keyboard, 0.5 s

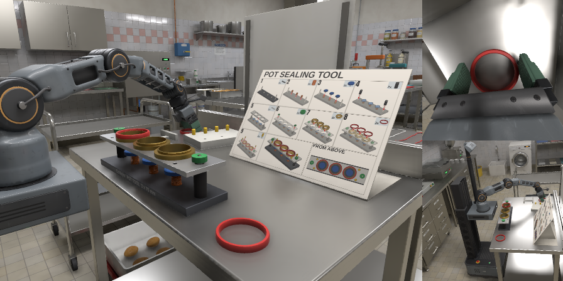R -84 248 1214, 39 90 20, 48 -1 -88, 88. Base. Camera 273, 0 24 97, 100 1 0

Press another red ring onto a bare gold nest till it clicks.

> d1 r48 s68 e2 x10
